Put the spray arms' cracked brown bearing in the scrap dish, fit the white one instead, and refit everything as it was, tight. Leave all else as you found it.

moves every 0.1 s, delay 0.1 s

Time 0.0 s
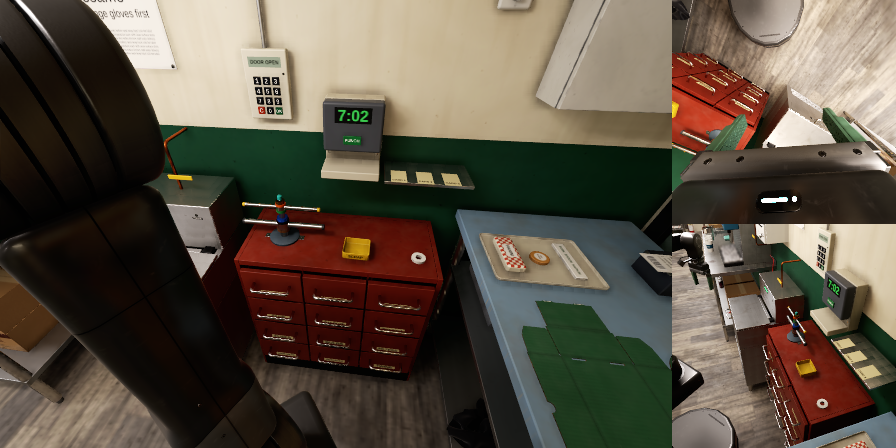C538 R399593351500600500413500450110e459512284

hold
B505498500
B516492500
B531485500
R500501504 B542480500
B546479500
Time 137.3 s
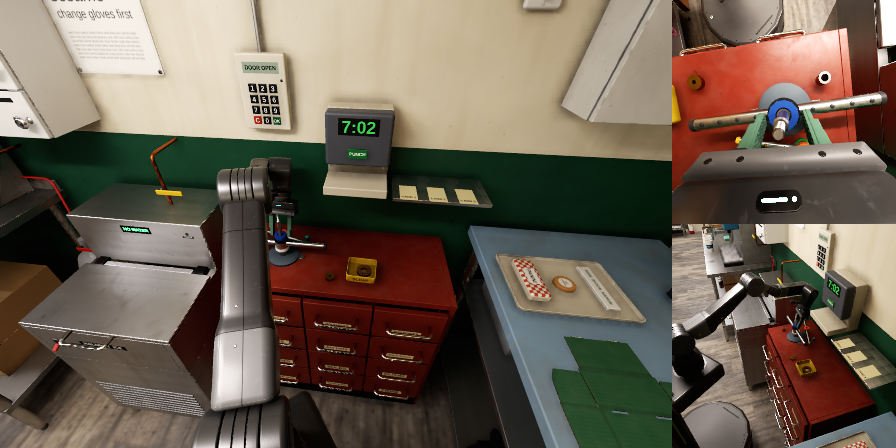C538 R451666442497594466400500510052e453579374

R499499498500445500500
R499499498500445500500
R499499498500445500500
R499499498500444500500
R499498498501444500500
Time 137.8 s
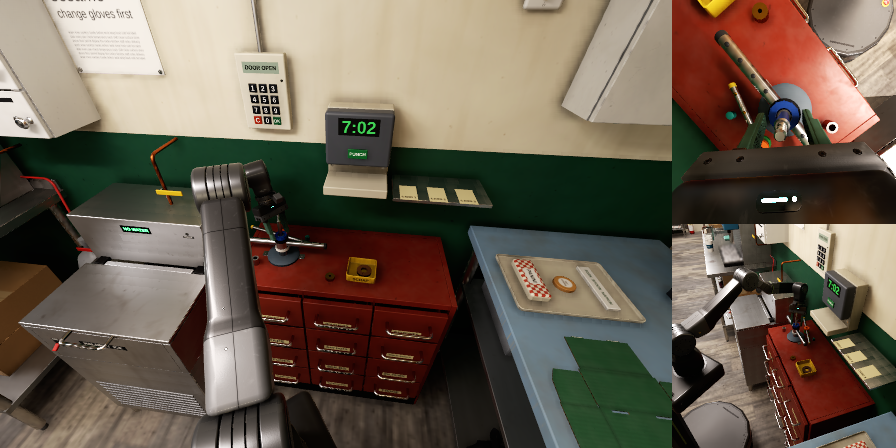C538 R451667442527594479440500420052e443576371

R499498498501445500500
R500499498500449500500
R500500498500456500460
R500499498500470500460
R500499498500487500460
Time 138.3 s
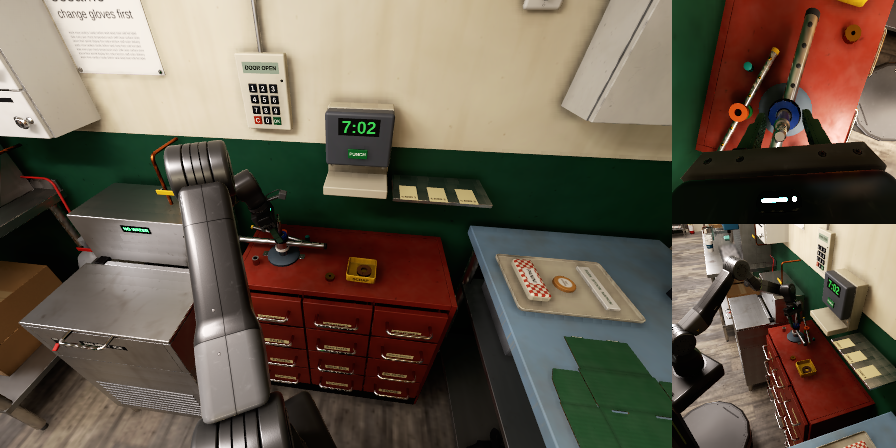C538 R451666442533594509527500404052e441560361

hold
R500499499500500500460
R500499499500500500490
R500499499500500500490
R500499499500500500490
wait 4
R500499500501517500500
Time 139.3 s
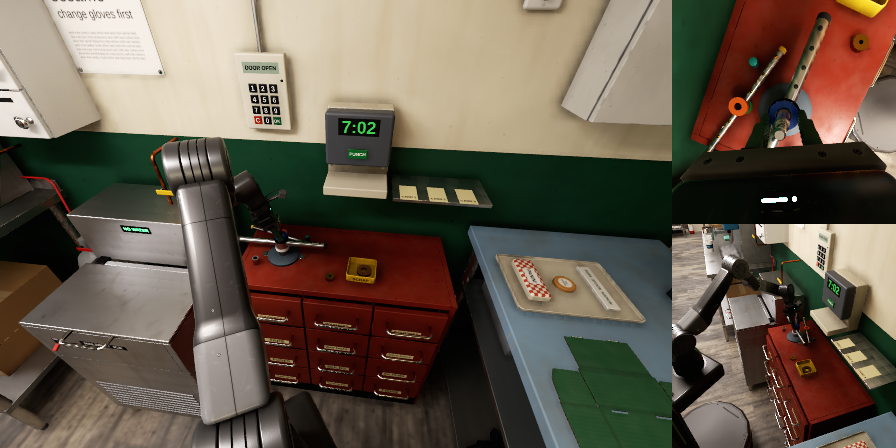C538 R451666442532594511533500406038e441559360

R500500500501534500500
R500500500500545500500
R500500500501552500500
R501500500501555500500
R501500500500556500500
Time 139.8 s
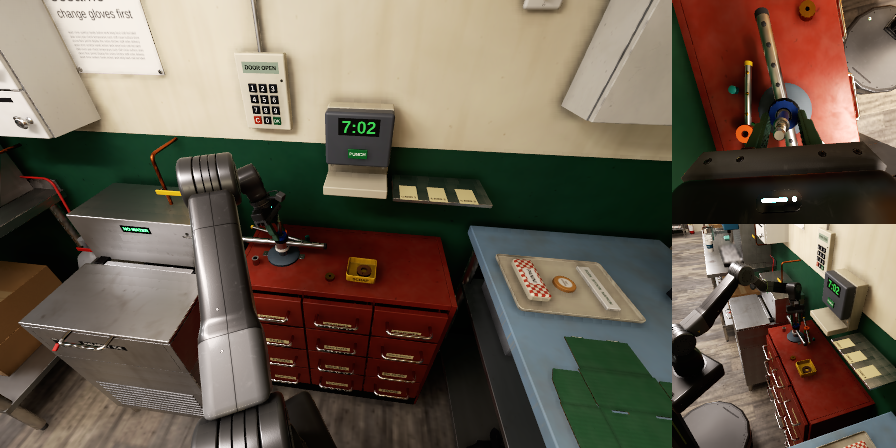C538 R451666442531594487462500407038e441568366

R501500500500556500500
R501500500501556500500
R501500499500556499500
R501500499500556500500
R501500499500556500500
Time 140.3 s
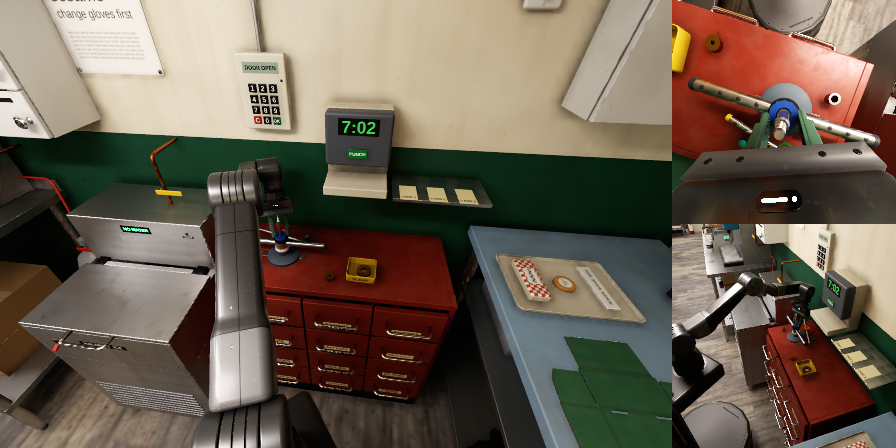C538 R451666442505594466401500485038e448581374

R501500499500556500500
R501500498500556500500
R501500498500555500500
R500500498500555500500
R500500498500556500500
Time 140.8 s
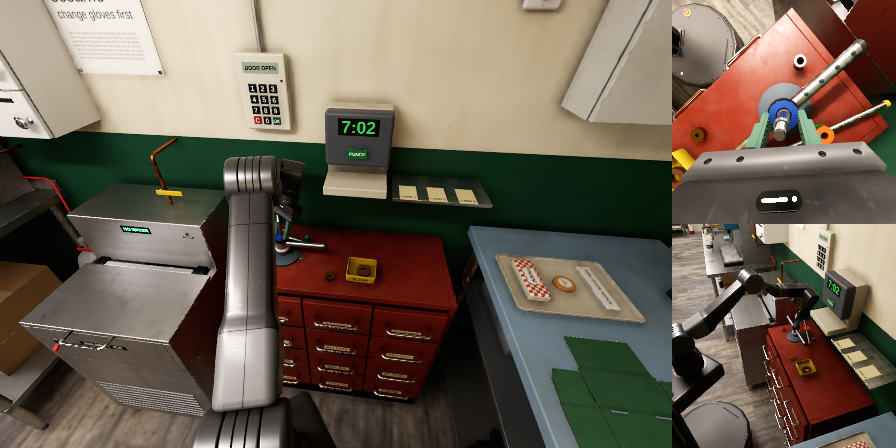C538 R452667442473594479437500577038e459572372

R500500498500556500500
R500500498500555500500
R499500498500555500500
R499500498500555500500
R499500498500553500500
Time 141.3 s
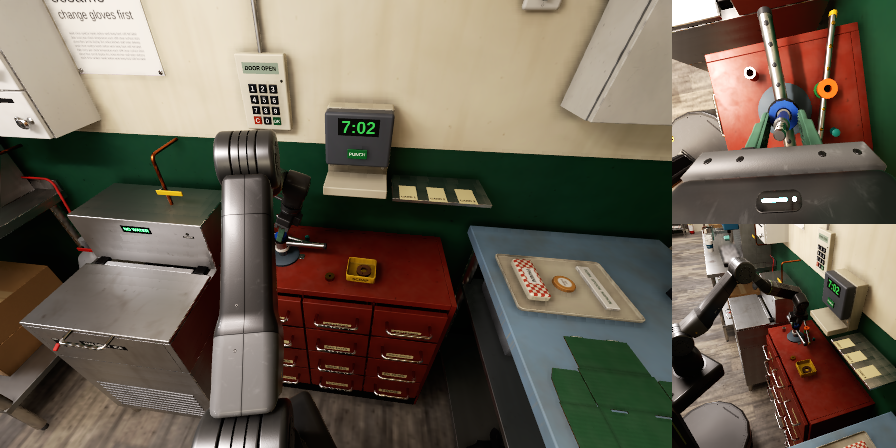C538 R452667442468594512535500594038e462555363

R499500498500551500500
R499500498500546500500
R499500499500540500514
R499500499500526500500
hold
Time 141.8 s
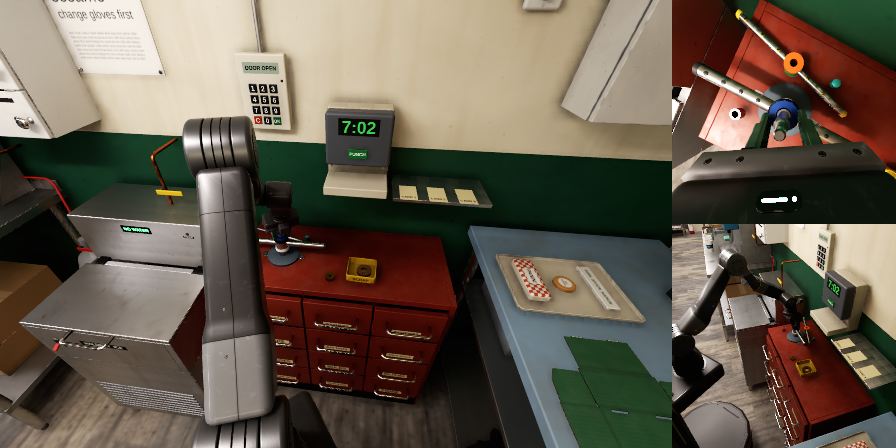C538 R452667442488594532593499536038e455548355

R500500499500502500500
hold
hold
R500498499500498500500
R500498500500486500500
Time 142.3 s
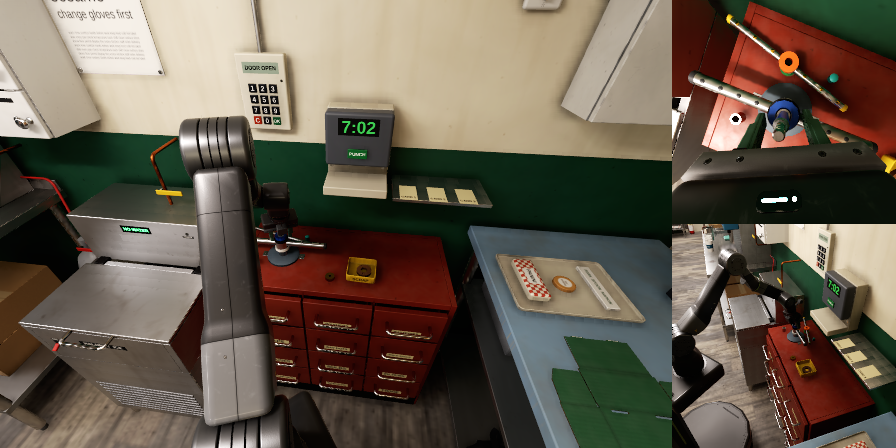C538 R452667441489594532595500532052e454548355

R500498500500471500500
R501499500500459500500
R501499500500452500500
R500499500500448500500
R500499500500446500500
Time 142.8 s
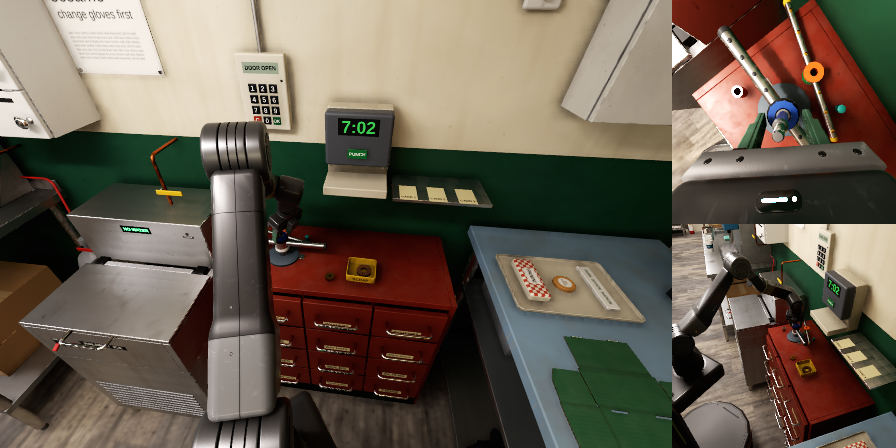C538 R452667442472594519556500583052e459551358

R500499500500444500500
R499499500500443500500
R499499499500444500500
R499499499500444500500
R499499499500444500500
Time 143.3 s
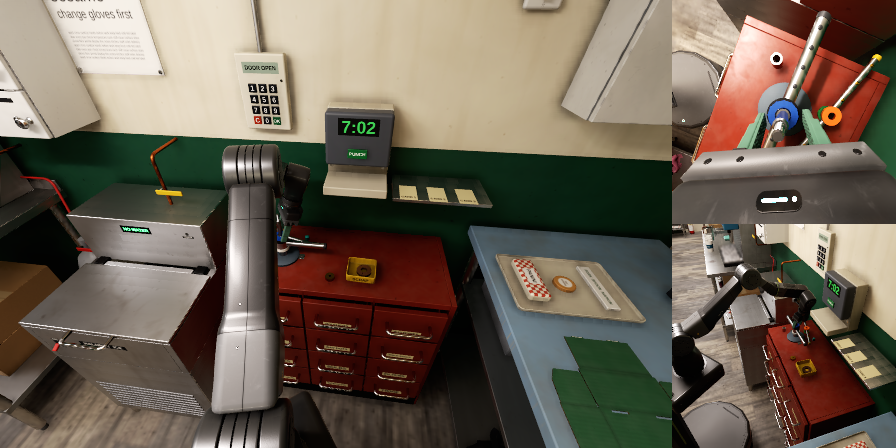C538 R452667442470594486457500590052e461564368

R499500499500444500500
R499500499499444500500
R498499499500444500500
R498499499500444500500
R499499498500444500500
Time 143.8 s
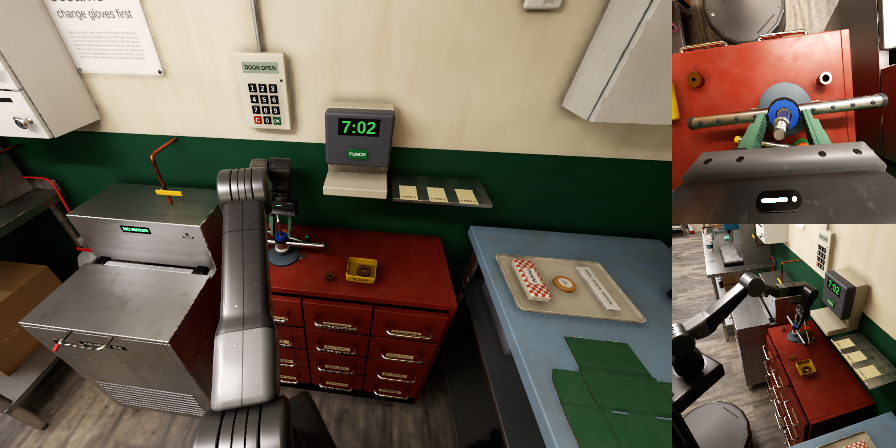C538 R451667442497594466400500508052e453579374

R499500498500444500500
R499499498500444500500
R499499498500448499500
R499499498501455499460
R499499498501470500460
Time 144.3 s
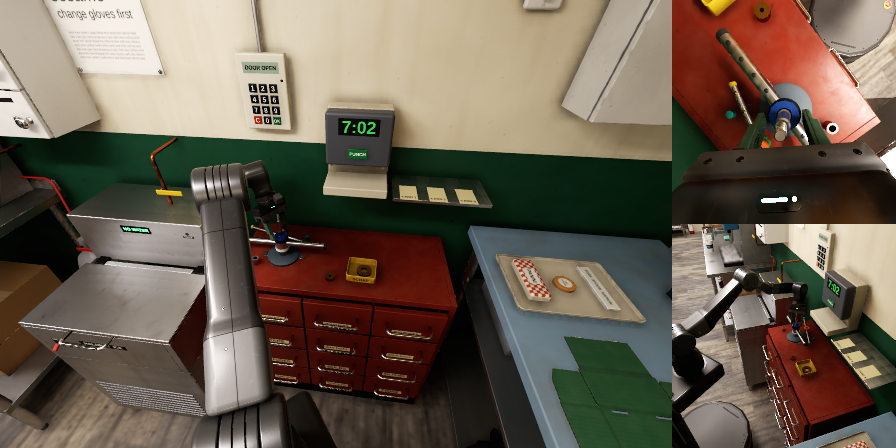C538 R451667442528594479440500420052e443576371

R499498498500487500460
R500499499500497500460
R500499499500500500490
R500499499500500500490
R500499499500500500490
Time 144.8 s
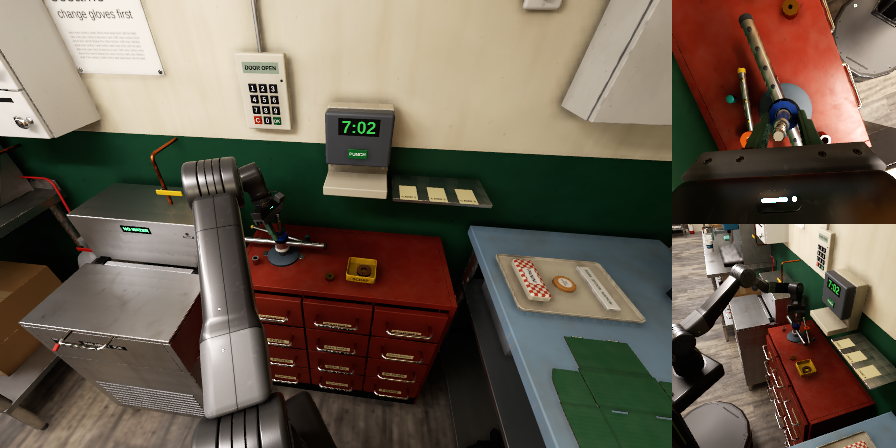C538 R451667442531594485456500410038e441571368

hold
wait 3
R500499500500516500500
R500500500500532500500
R501500500500543500500
R501500500501549500500
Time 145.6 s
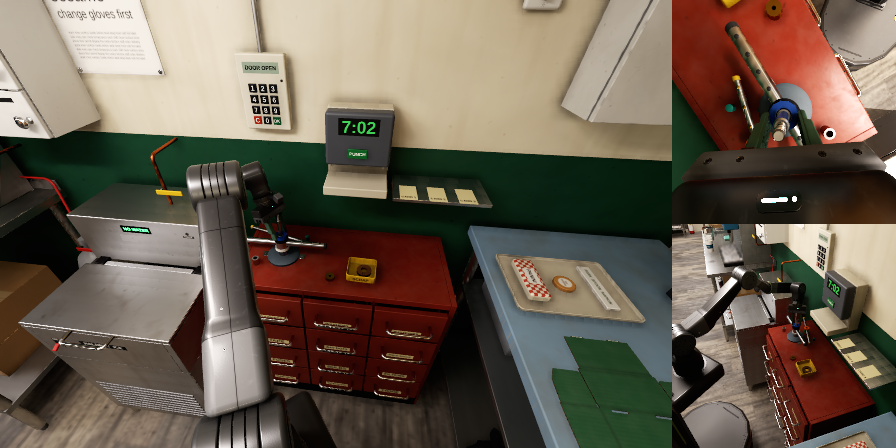C538 R451667442527594478437500422038e442575370

R501500500501552500500
R501500499500552500500
R501500499500553500500
R501500499501553500500
R501500499501553500500
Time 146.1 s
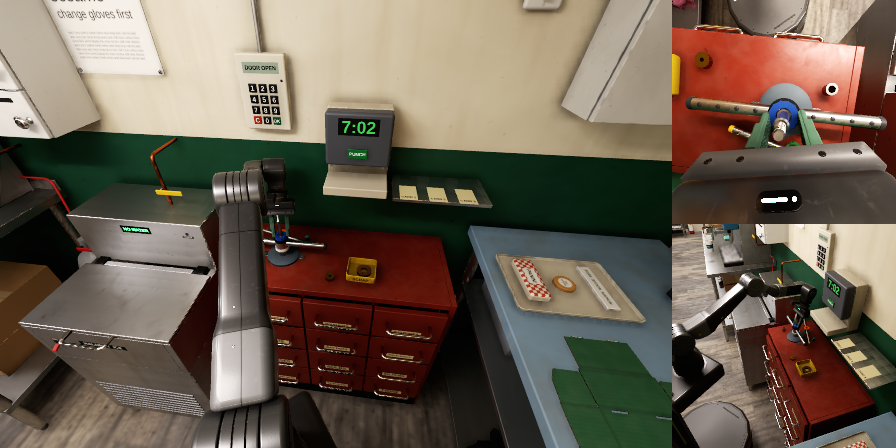C538 R451667442498594466400500505038e451581375

R501500499500553500500
R500499498500552500500
R500499498500552500500
R500499498500553500500
R500499498500553500500
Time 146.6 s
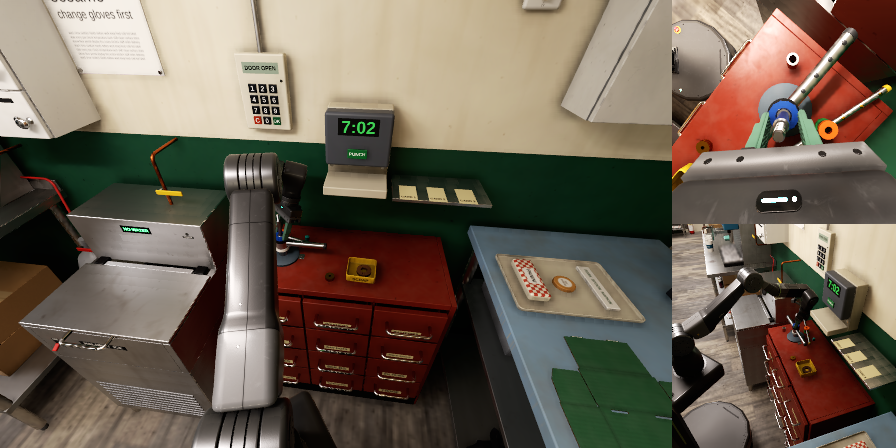C538 R452667442471594482448500586038e460568370

R500499498500552500500
R500499498500551500500
R499499498500546500500
R499499498500539500500
R499499499500530500500
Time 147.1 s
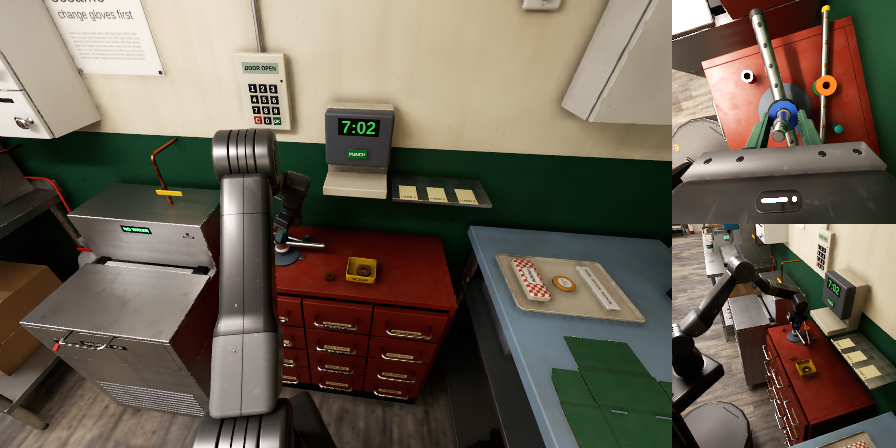C538 R452667442468594513539500592038e461554361

R499499499500524500500
R499499499500519500500
R499499499500515500500
R500499499500509500500
hold
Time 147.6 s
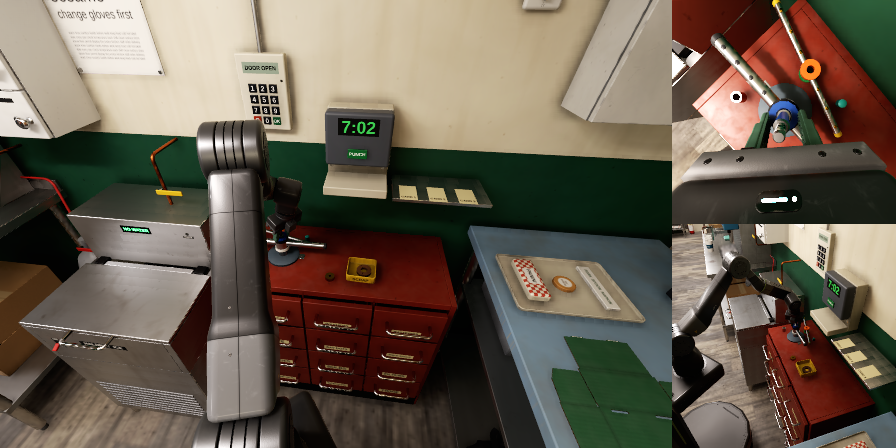C538 R452667442476594525572500569038e458550357

R500499499500504500500
hold
R500499499500504500518
hold
hold
R500499499500503500500
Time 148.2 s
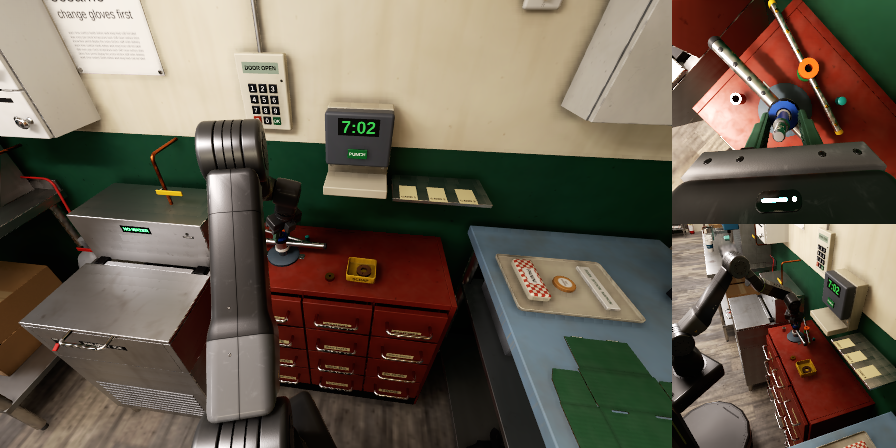C538 R452667442477594526574500567049e458549357

hold
hold
R499497499
R499490500500499500500
R498482502500497499486
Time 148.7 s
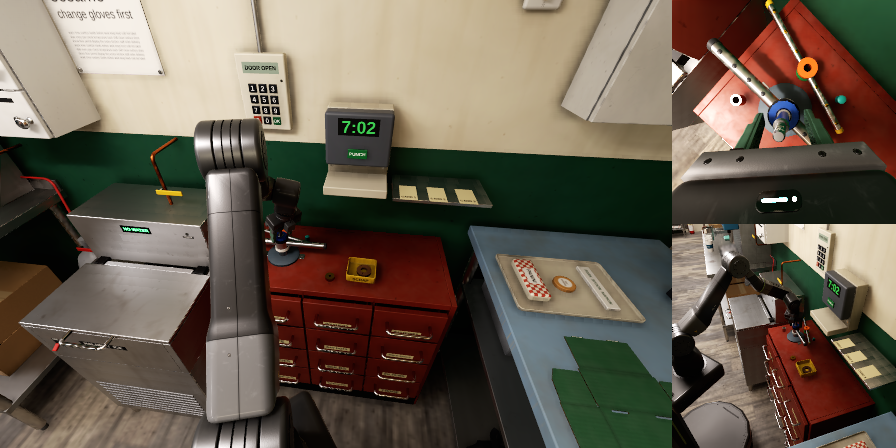C538 R452666441477594526575500566056e458549357

R492477507499488498500
R484478512497478497500
R476483509496469495500
R471488502497463494500
R472495492498460493500
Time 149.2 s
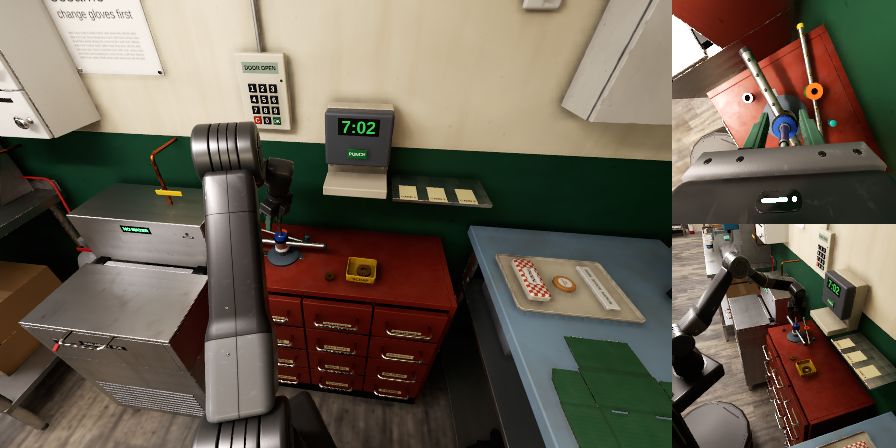C538 R444656446476596513546500589042e456551358

R475502485498459493500
R479509481499458493500
R482513481501458493500
R486518481502459492500
R488522483503459493500
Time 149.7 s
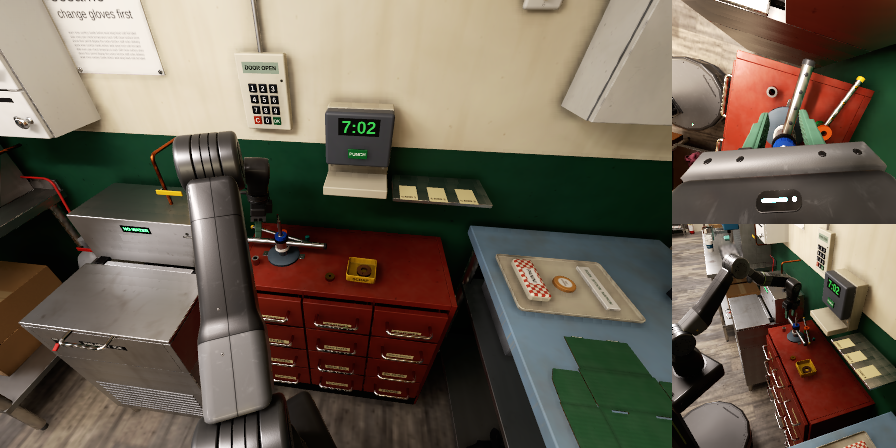C538 R432660438487599496471500596042e447556360

R490526485504460494500
R493529487505462495500
R496530490504468496500
R497528494503476497500
R499521497502487498500
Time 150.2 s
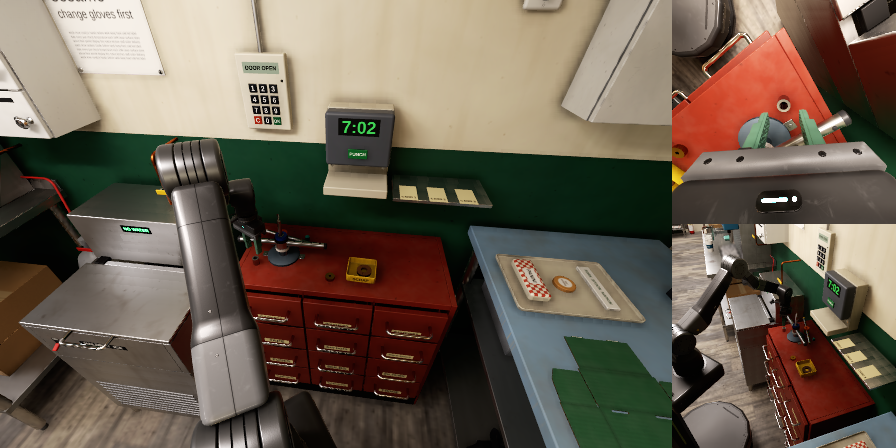C538 R428675432499600498418500557042e439559360

R500512498
hold
R500500499
hold
hold
R500508499
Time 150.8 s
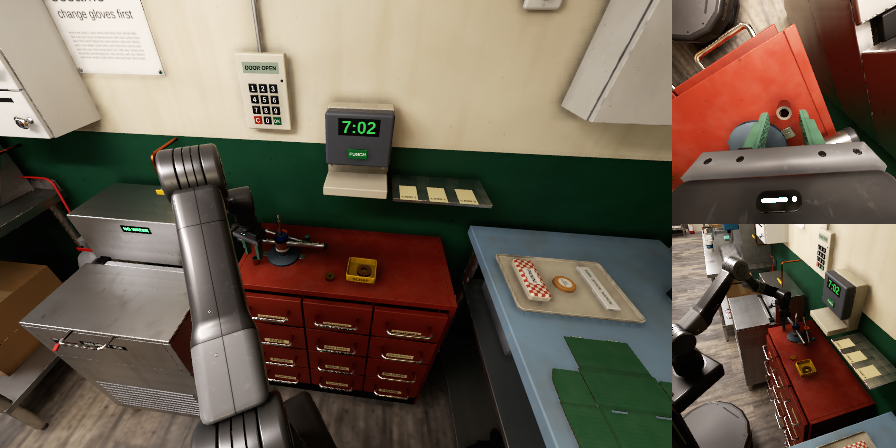C538 R428680432500600500414501550042e437562361

R499516499501499500500
R499517499
R500512499
R500506499
R500501499
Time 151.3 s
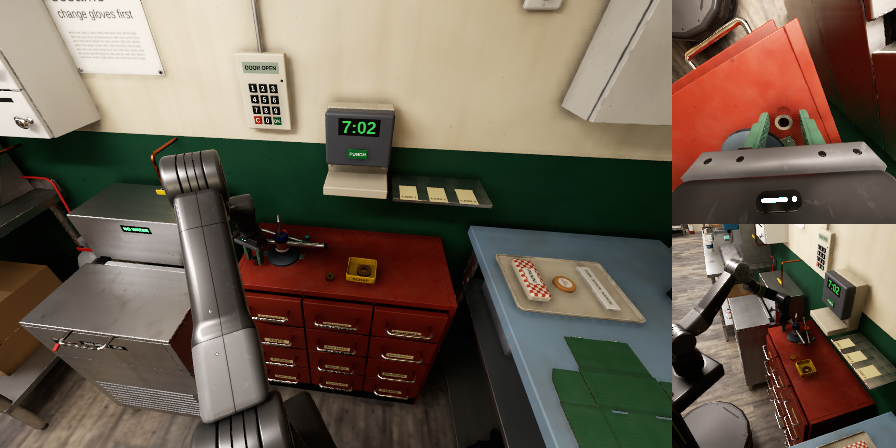C538 R428687432500600500413500550042e436566363

hold
R500499499500500501460
R500499499500500501460
R500499499500501500460
R500499499
hold
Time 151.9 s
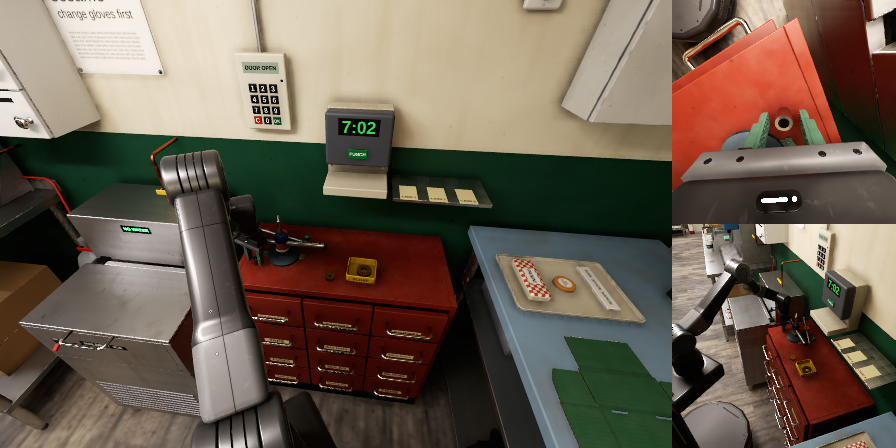C538 R428687432500600500414500550042e436566363

R500499499500499500474
hold
R500499499500500500500
hold
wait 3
R501483499
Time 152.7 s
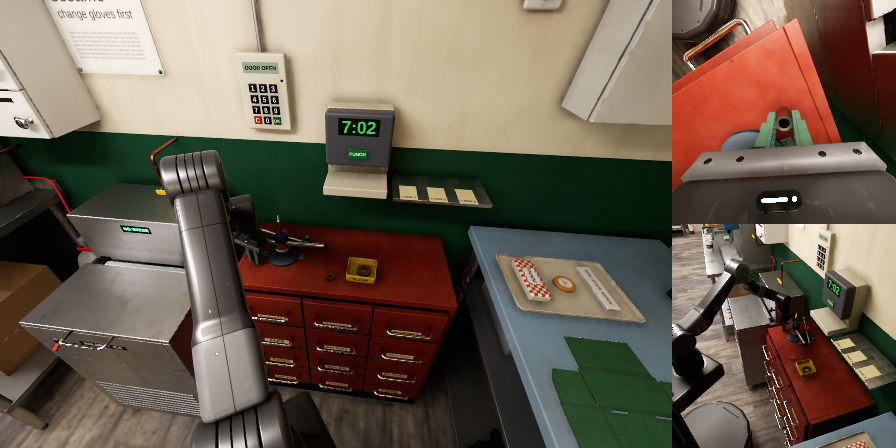C538 R428687432500600500413500550021e436566363

R502466500
R503450500
R505442501
R510437503
R515438506500501500500
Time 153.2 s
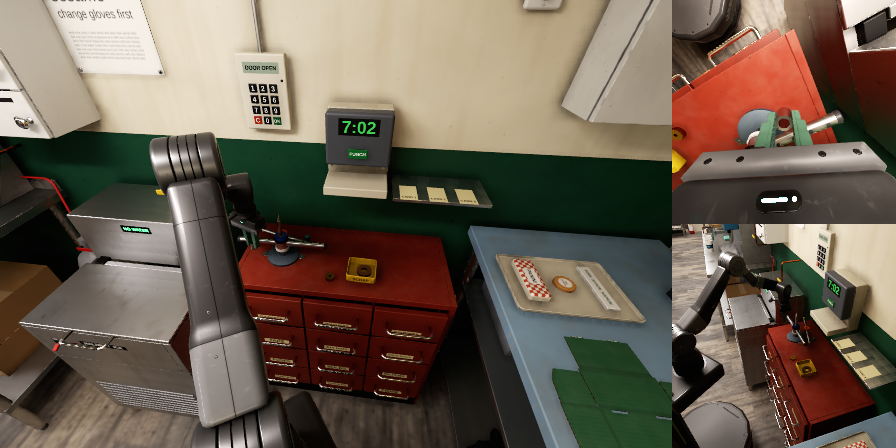C538 R429665432500600500413500550021e439555357

R521441509
R527446511
R535456514
R539469516
R531487513
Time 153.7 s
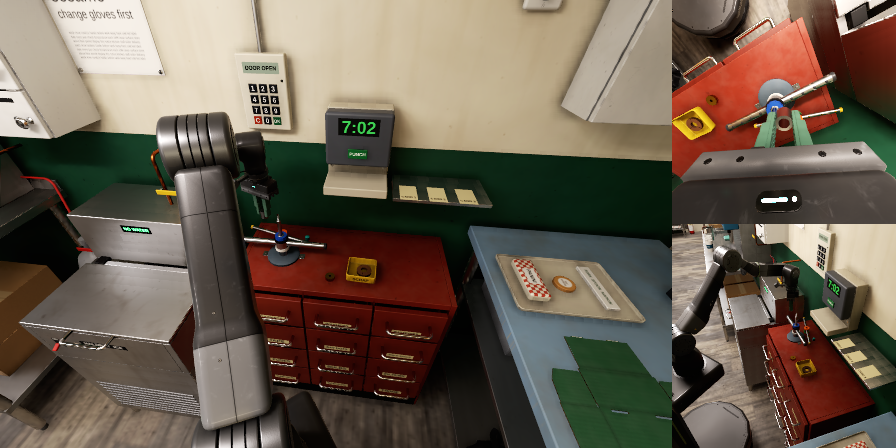C538 R444637439500600500414500551021e448545351

R519502508
R508507503
R503505500
R500503498
hold
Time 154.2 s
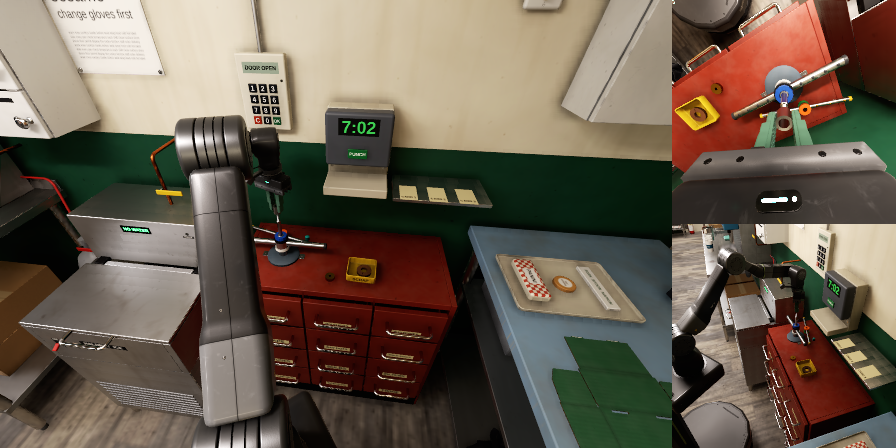C538 R452638442500600500414500551021e453547354

hold
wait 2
R499507499
R499516499
R499517499
R500512499
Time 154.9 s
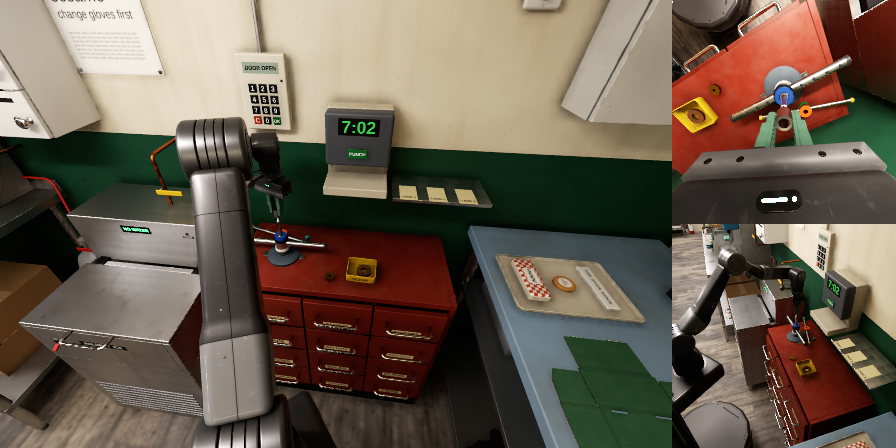C538 R451642442500600500414500551021e452549355

R500508498
R500506499
hold
R500500499
hold
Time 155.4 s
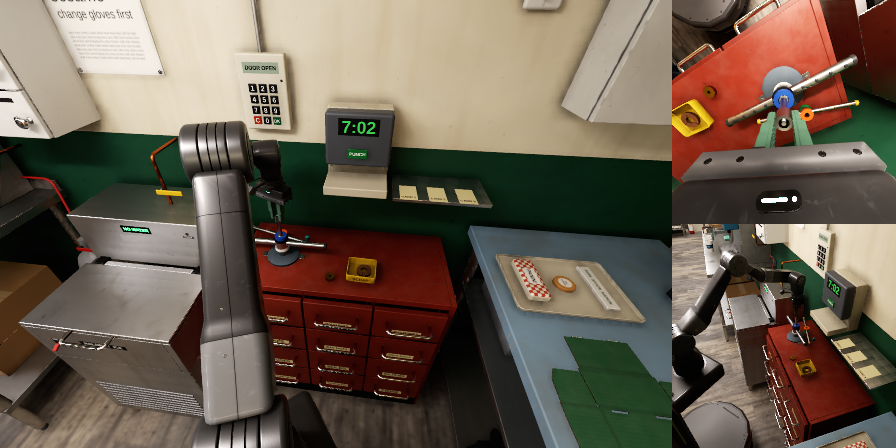C538 R451647442500600500414500551021e452550357

hold
R500511499
R500523499
R499530499
R499528498
R500522498
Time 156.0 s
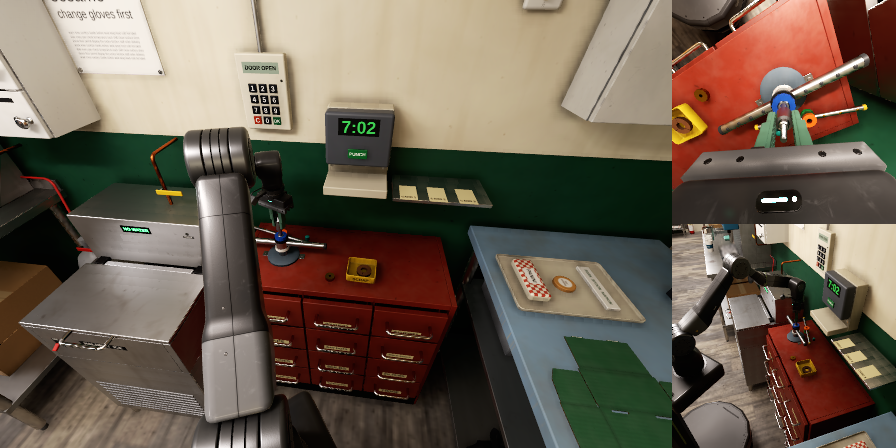C538 R451657442500600500414500551021e452554359

R500513499
R500506499
hold
hold
R500500499500500500521
hold
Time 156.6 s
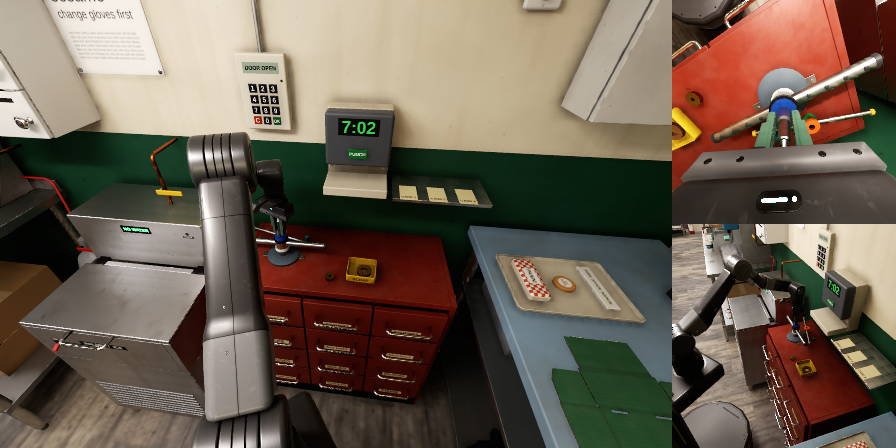C538 R451662442500600500414500551021e451556362

hold
hold
hold
hold
R499492499
R499481499500499500500
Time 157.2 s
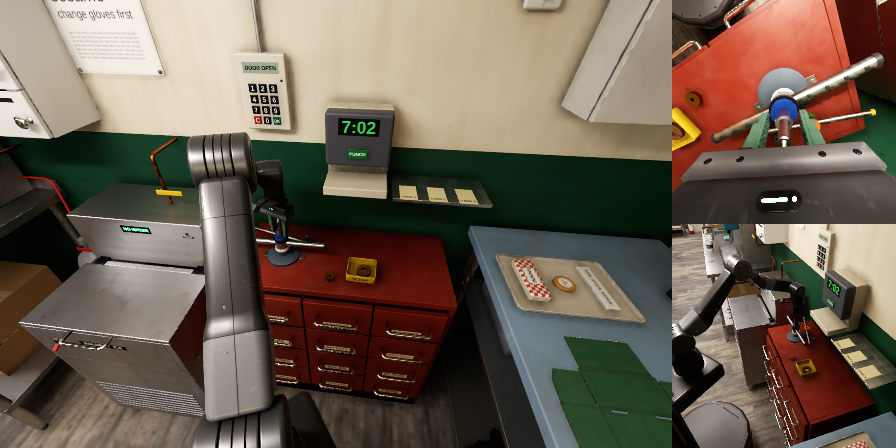C538 R451662442500600500414500551042e451557362

R499471500500494500512
R499467503500487500500
R498474510500481500500
R497489517500478500500
R496506521500474500500
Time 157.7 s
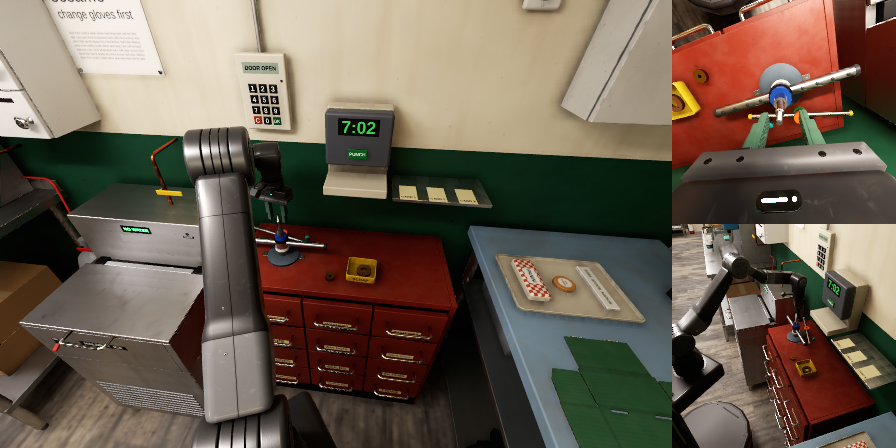C538 R451649445500600500405500531048e452553359

R496517523500468500500
R496525523500464500500
R497529521501462500500
R497531520501462500500
R497532519501463500500
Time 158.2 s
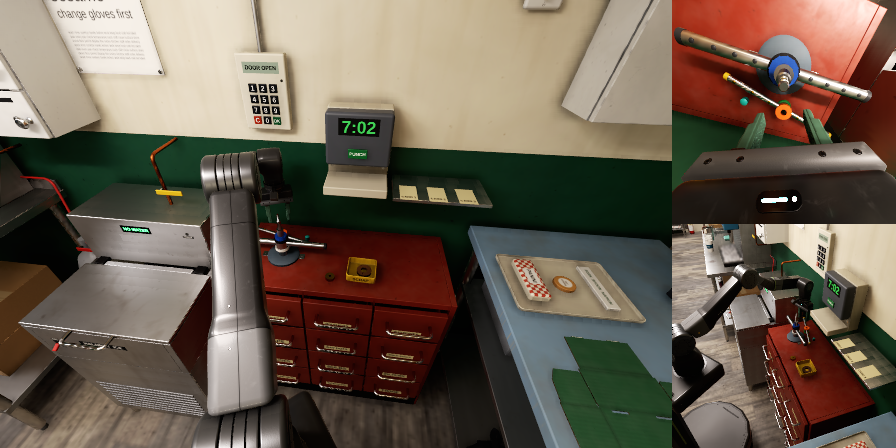C538 R449661457500600500405500469054e450569369

R497533517501468500500
R497532513500476500500
R498525508500485500500
R499515504
R500506500
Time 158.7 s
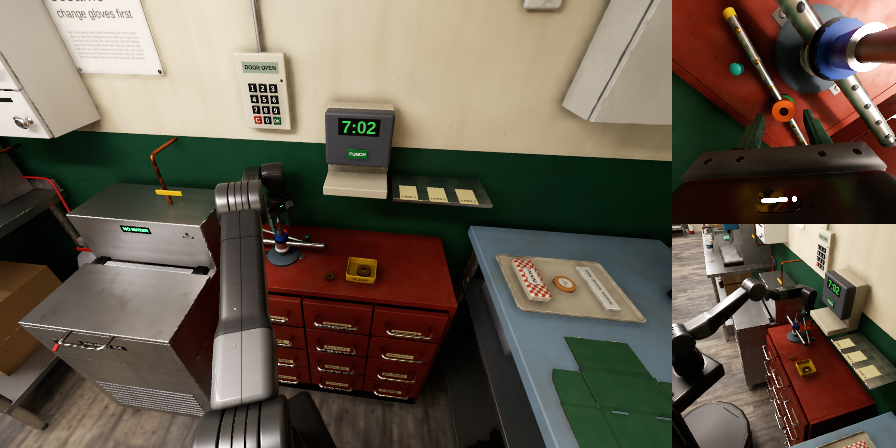C538 R448677465500600499428499430054e449589377

R500502498501500500500
hold
R499498499
hold
R500506498
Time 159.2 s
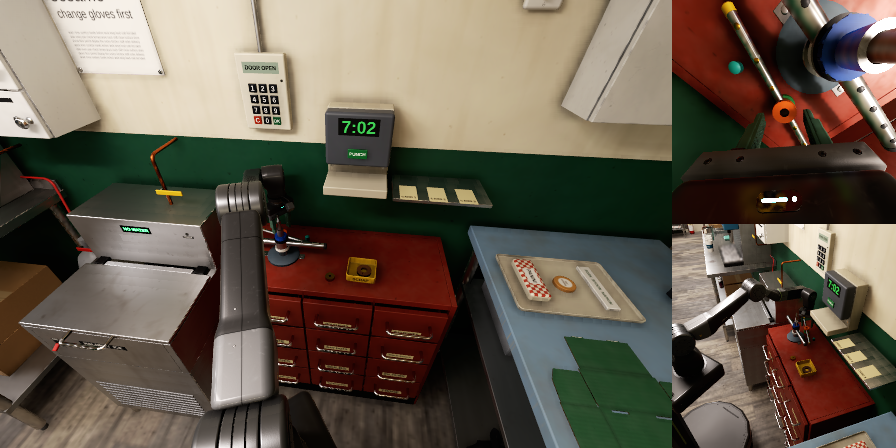C538 R448678465500600500428500430054e449589377

R500519498
R500526498
R500524498
R500516498
hold
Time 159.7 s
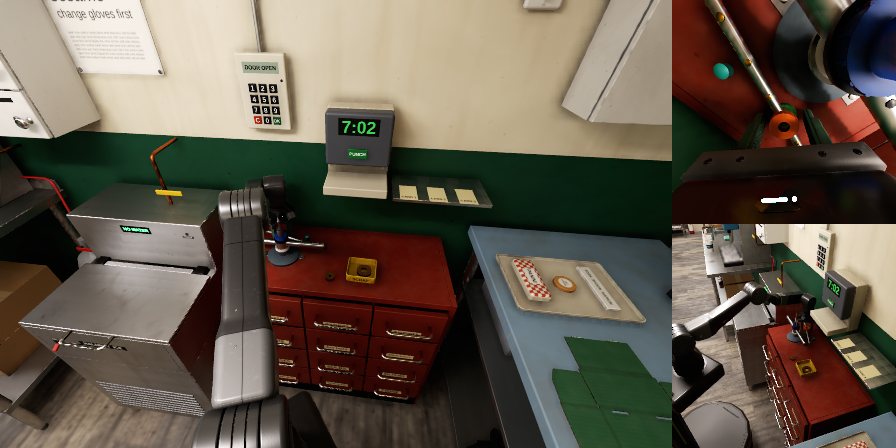C538 R448689465500600500428500430054e448594378

R500500499
R500499499500500499460
R500499499500500499460
R499499498500500500460
hold
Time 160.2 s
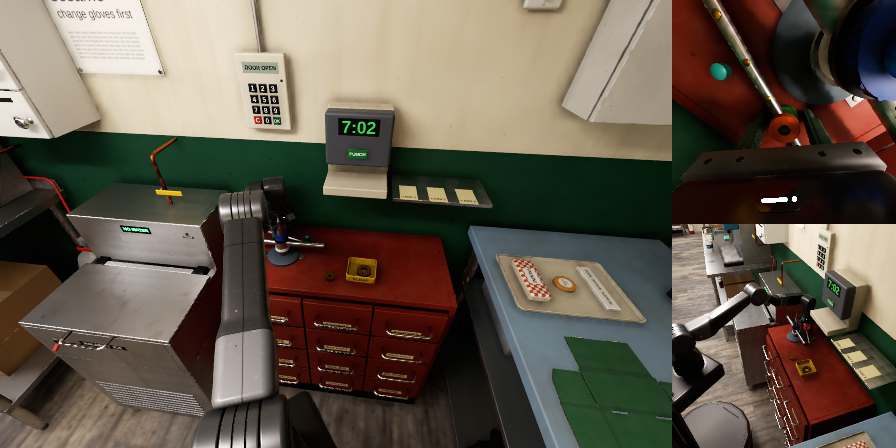C538 R448690465501600500428500430054e448596379

R500499499500500500460
R500499499500500500490
R500499499500500500490
R500499499500500500490
hold
hold
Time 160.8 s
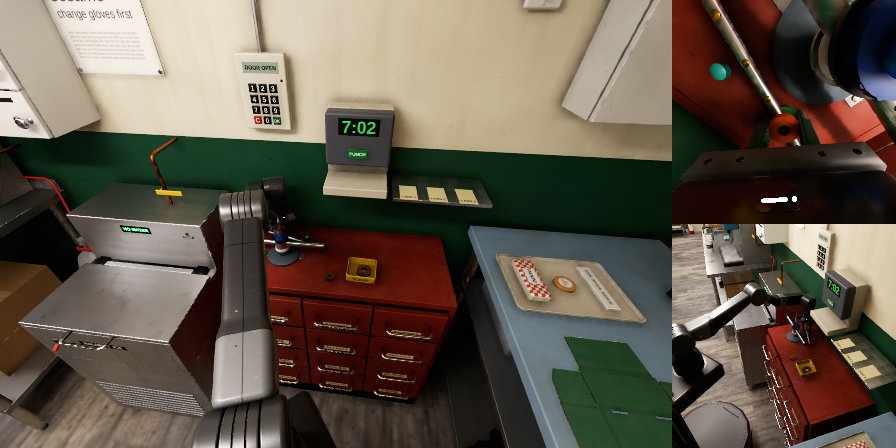C538 R448690465500600500428500430035e448596379

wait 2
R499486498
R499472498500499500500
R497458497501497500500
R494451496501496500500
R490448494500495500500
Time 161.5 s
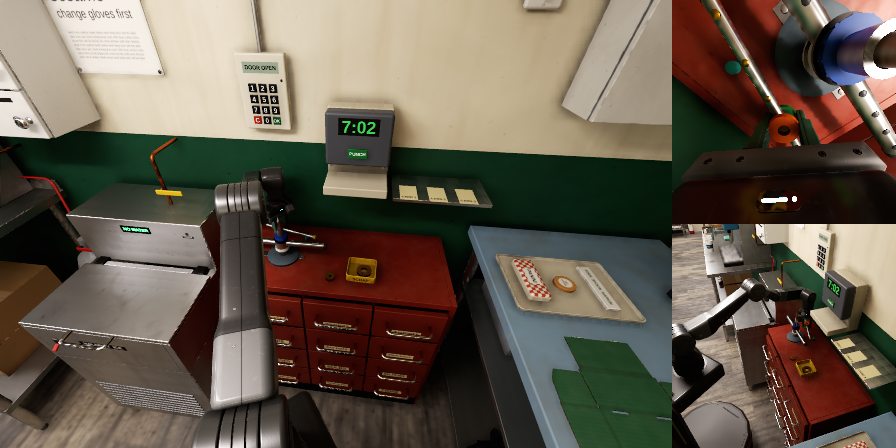C538 R447677464500600500430500428035e448589377

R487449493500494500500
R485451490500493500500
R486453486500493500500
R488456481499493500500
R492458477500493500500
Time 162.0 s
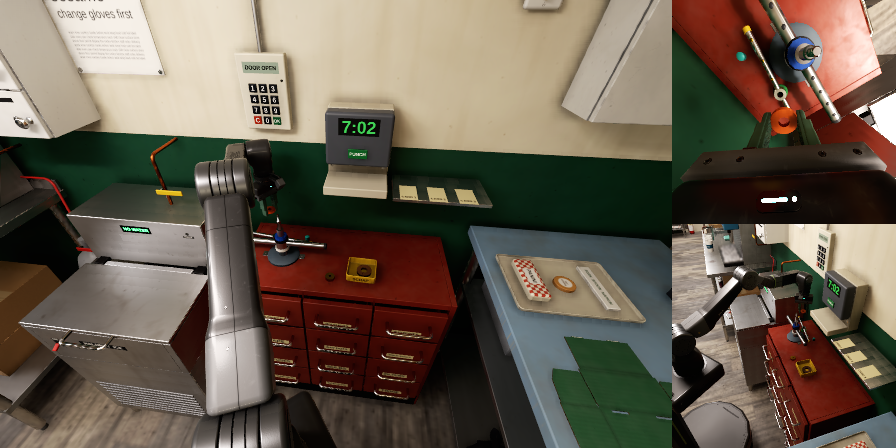C538 R440651460500600501439501421034e446573370

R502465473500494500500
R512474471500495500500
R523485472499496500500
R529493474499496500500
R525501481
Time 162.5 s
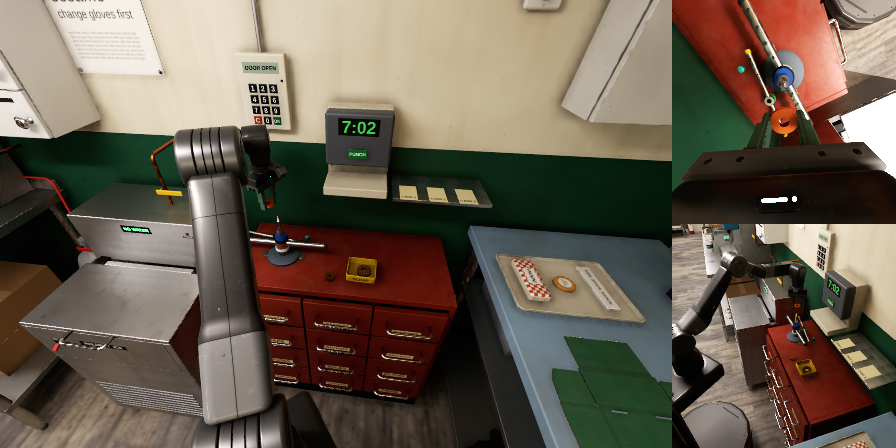C538 R446638446500600500447500415034e449553358

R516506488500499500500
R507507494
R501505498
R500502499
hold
